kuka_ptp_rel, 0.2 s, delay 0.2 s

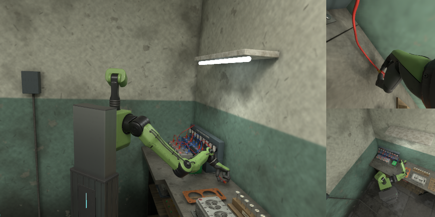R joints 13 46 80 -85 37, 434 -606 819, -36 -29 -89, 59 -80 2, 0, tips 19 35 106, 18 57 108, 6 45 63, -10 42 56. Torso joints 666. Base. Camera -910 -843 1513, 87 47 -16, 48 -88 5

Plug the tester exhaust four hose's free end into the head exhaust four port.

PTP_REL {A1 -1.26, A2 3.21, A3 8.57, A4 -3.85, A5 10.02}
GRIP(0.6)
